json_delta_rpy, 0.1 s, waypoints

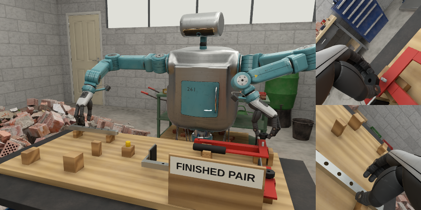R 460 -493 896, 0 0 -100, 100 0 0, 36, tips 15 22 124, 21 72 125, 4 73 125. L 437 304 913, 0 0 -100, -18 -98 0, 26, tips 15 -25 124, 21 -66 125, 4 -67 125. Base. Camera 1411 221 1222, -92 -33 -22, -34 94 0

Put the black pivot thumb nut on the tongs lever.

{"right": {"rotation": {"roll": 0.0, "pitch": -0.1, "yaw": 0.0}, "thumb": {"thumb_x": 0.0, "thumb_y": 0.4, "thumb_z": 0.1}, "index": {"index_x": 0.0, "index_y": 0.2, "index_z": 0.0}, "middle": {"middle_x": 0.0, "middle_y": 0.2, "middle_z": 0.1}}, "left": {"position": {"x": 2.8, "y": -0.5, "z": -1.0}, "rotation": {"roll": 0.2, "pitch": 0.0, "yaw": 0.0}, "grip": 0.10, "thumb": {"thumb_x": 0.0, "thumb_y": -12.6, "thumb_z": -3.1}, "index": {"index_x": -0.3, "index_y": 7.3, "index_z": -2.0}, "middle": {"middle_x": -0.6, "middle_y": 6.7, "middle_z": -2.2}}, "base": {"forward": 0.0, "left": -0.1, "turn_left": 0.0}}
